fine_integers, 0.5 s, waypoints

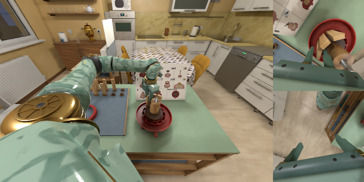R 390 -271 378, 0 0 -100, 0 100 0, 110. L 468 340 153, 0 0 -100, -20 -98 0, 30. Base. Head 50 40. Camera 133 65 563, 49 59 -64, 76 -64 0
38971,-27097,37834,16,-31398,-9,11000,46816,33977,15266,31235,-3220,-28,3017,0,0,0,8705,6976

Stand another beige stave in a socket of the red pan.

38983,-27079,37830,17,-31397,-11,11000,46064,35702,19357,31189,-3625,-32,3017,7,-2,-1,8700,6977
